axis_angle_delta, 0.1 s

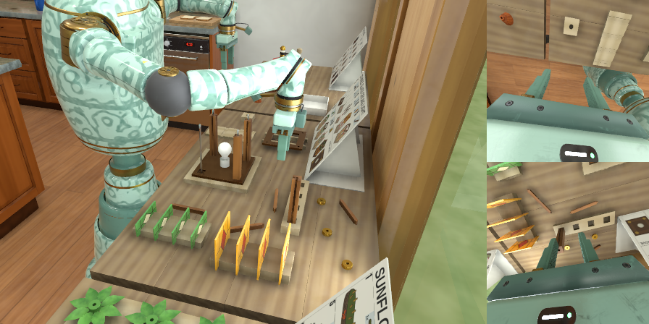R 537 -257 1014, -1 1 -100, 18 98 1, 40. L 305 400 1042, 2 1 -100, -24 -97 -1, 64. Base. Camera 502 -1088 1468, -7 86 -51, 99 10 3

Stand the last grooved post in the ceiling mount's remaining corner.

right position: 3.0 -3.3 -1.7; rotation: -0.59 -0.80 -0.07 0.6
left position: 0.0 0.0 0.0
base: 0.0 0.0 0.0
